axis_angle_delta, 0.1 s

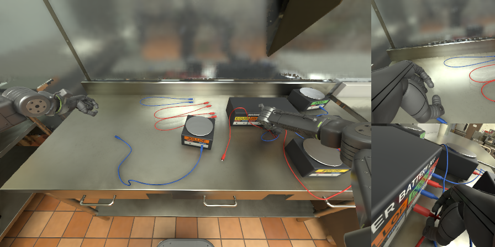R 628 -452 23, 38 -2 -93, -5 -100 0, 5, tips 15 27 91, 15 52 92, 5 37 62, -8 34 55, -18 33 50. L 562 361 208, 20 -50 -84, -94 -34 -2, 8, tips 15 -25 90, 15 -54 91, 5 -36 62, -8 -34 55, -18 -33 50. Base. Head 0 45. Camera 136 0 562, 71 0 -71, 0 -100 0

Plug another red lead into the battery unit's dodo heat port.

right position: -0.1 0.0 -0.1; gripper: 0.4; thumb: -0.1 0.1 0.0; index: 0.0 -0.2 0.0; middle: 0.0 0.0 0.0; ring: 0.0 0.0 0.0; little: 0.1 0.0 -0.1
left position: 0.0 0.0 0.0; gripper: 0.8; thumb: 0.0 0.0 0.0; index: 0.0 0.0 0.0; middle: -0.1 0.0 0.0; little: 0.0 0.0 0.0
head: -0.1 0.0
